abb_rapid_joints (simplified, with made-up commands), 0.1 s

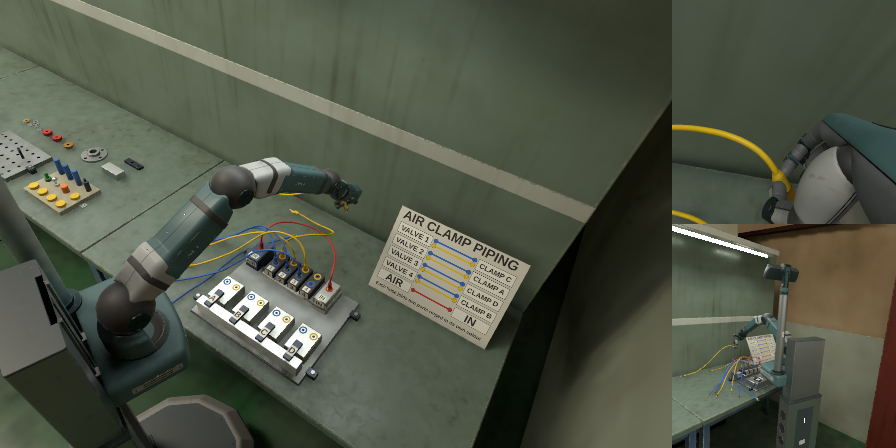R joints -9 53 68 17 19, 799 146 192, 7 21 -98, 99 -10 5, 2, tips 18 33 108, 19 54 109, 7 45 63. Torso joints 700. Base. Camera 44 -645 1156, 48 53 -70, 79 -60 9
MoveAbsJ [-9.3,53.4,67.7,17.3,18.7], v10, fine, tool0;
g_MoveTo 1.9;
Set_thumb [18.3,32.6,107.8];
Set_index [18.6,54.1,109.2];
Set_middle [6.8,44.7,62.6];
Set_torso [700.1];
Set_base [0.0,0.0,0.0];

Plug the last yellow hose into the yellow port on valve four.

MoveAbsJ [-8.9,51.7,69.9,17.6,27.4], v100, fine, tool0;
g_MoveTo 0.0;
Set_thumb [19.1,42.8,101.6];
Set_index [21.8,41.0,101.0];
Set_middle [6.8,44.7,62.7];
